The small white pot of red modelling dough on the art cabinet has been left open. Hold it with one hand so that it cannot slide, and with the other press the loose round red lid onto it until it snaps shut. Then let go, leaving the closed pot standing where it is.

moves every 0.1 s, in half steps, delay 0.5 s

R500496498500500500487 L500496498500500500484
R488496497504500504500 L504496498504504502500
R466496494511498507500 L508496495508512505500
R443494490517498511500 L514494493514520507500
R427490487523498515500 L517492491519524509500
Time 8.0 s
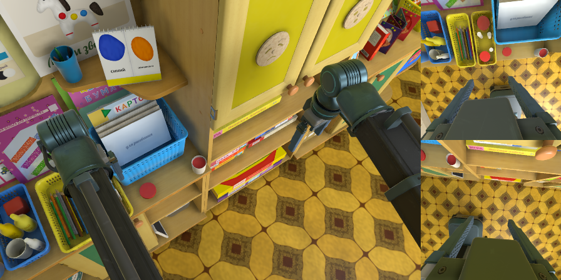C560 R567677353500600500584500554080e576614329 L444677321500600500584500554080e457614299

R419486485525498516500 L519490491521526511500
R415482486525496518500 L519488491523528511500
R415480488525496518500 L520486493523528509500
R415476488525496518500 L520484493522530507500
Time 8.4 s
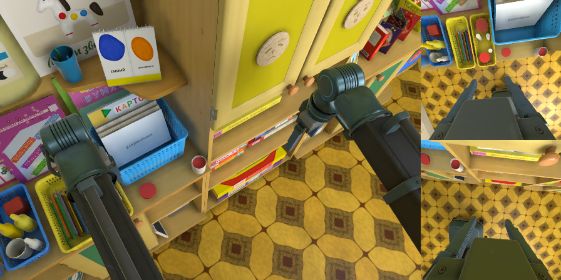C560 R561677352496600507583500555067e573614324 L445677320497600506588500547064e460614295

R415472486525498518500 L520482493524530506500
R415468486525498518500 L519478491524528504500
R417464487525496518500 L521478491524528502500
R415460488525496520500 L521476491524528500500
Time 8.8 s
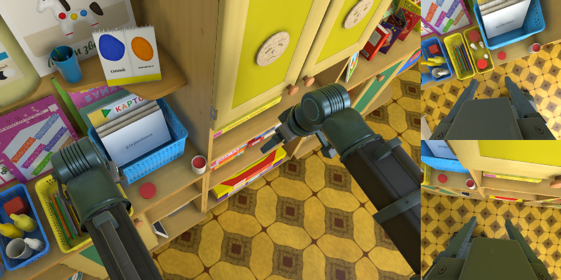C560 R542674350483595525582500557067e565614311 L449675319493597522596500528064e467614283

R417458487525496520500 L520474493524528500500
R417454485525496518500 L520470493524528500500
R415452486525496518500 L520468493524528498500
R415448488525498520500 L521466491524530496500
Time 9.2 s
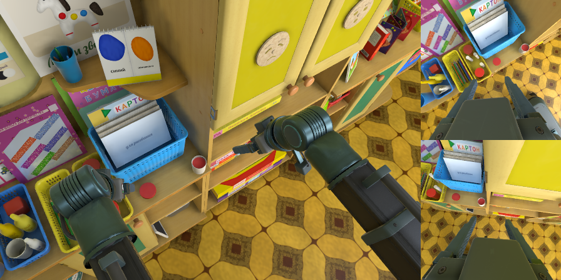C560 R524668347471586541581499559067e557614300 L453672317497592540600500507064e469614271

R417446489523498521500 L519466491524530494500
R417444487523496521500 L520464493524528492500
R415442488525496520500 L520462493524528492500
R417440487525496518500 L522460493524530492500
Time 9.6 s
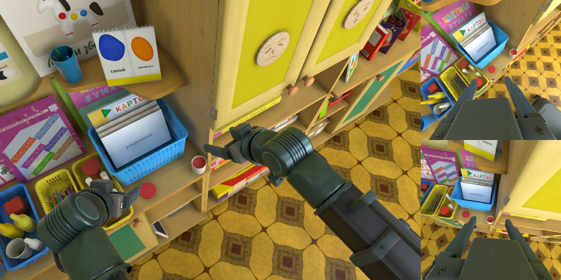C560 R506659345458572555579499561067e549614291 L458666316508583555599500486064e468614261

R417438487525496520500 L521458491521528491500
R417434485523496521500 L522456493521528489500
R425440487521498519500 L520460493519526489500
R439450490517498515500 L516466493515522491500
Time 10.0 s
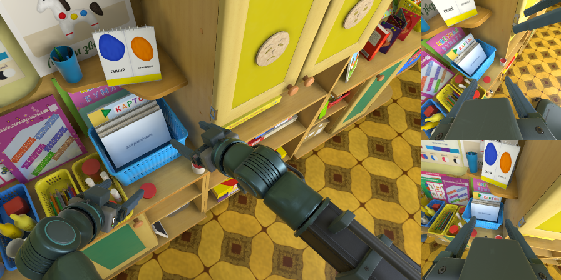C560 R487648342448555566578500562067e539614284 L461659314524572565594500465064e463614254

R457460493513498511500 L512474495512516493500
R474472494509498507500 L508480497508510495500
R486482497504500506500 L506488498504506496500
R496490498502500502500 L504494498
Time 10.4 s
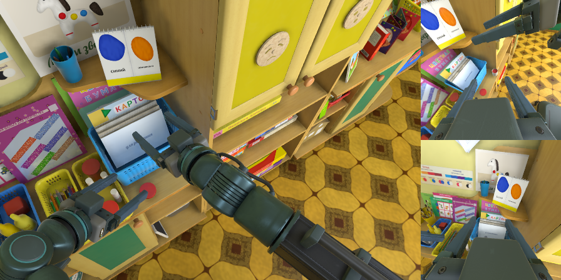C560 R469636340440535572577500564067e528614279 L466651313543559568585500447064e456614252

hold
hold
hold
hold
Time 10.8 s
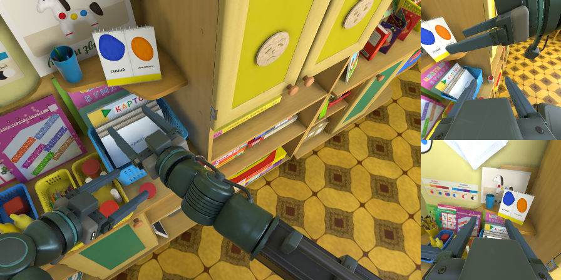C560 R462631339438526574576500565067e522614278 L467648312551553567580500440064e453614252

hold
R504496498 L504496500
hold
L504496498
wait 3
